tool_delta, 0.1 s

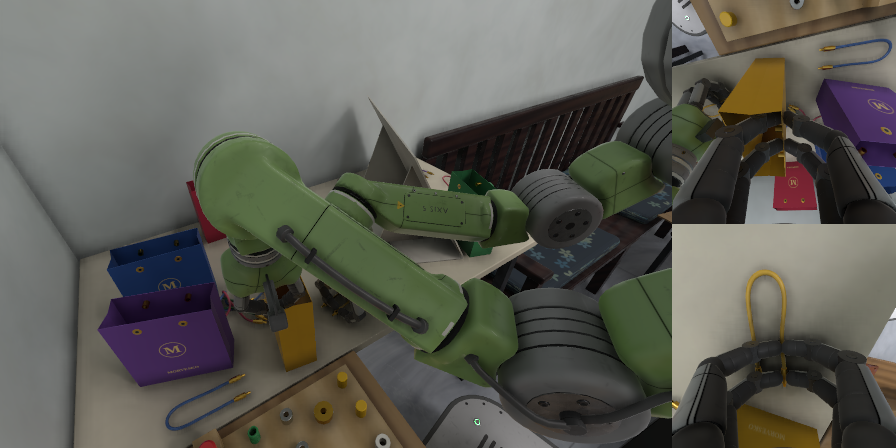R 9 511 417, -5 100 5, 71 8 -70, 0, tips 18 -9 131, 18 5 131, -18 9 130, -18 -9 130. L -106 367 321, -11 94 33, -94 0 -33, 0, tips 19 4 146, 18 -8 146, -18 -6 146, -18 6 146. Base. Camera 509, -1 59 81, 100 2 0

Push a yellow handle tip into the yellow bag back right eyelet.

R501500496499500500500t500505497i500492496m500494497r500507497 L500500501500500500500t500486493i500523486m500522488r500478488 B500500500
